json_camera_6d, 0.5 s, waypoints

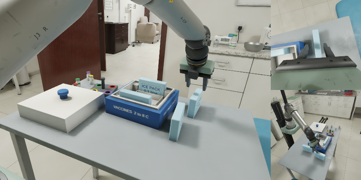R 243 -19 717, 23 66 71, 83 24 -50, 53. Camera 1190, 3 -91 -40
{"arm": {"position": [0.243, -0.019, 0.717], "rotation": [0.501, -0.708, 0.498, 0.834, 0.240, -0.497], "gripper": 0.053}}

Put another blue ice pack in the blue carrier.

{"arm": {"position": [0.248, -0.006, 0.720], "rotation": [0.463, -0.717, 0.520, 0.861, 0.224, -0.458], "gripper": 0.053}}
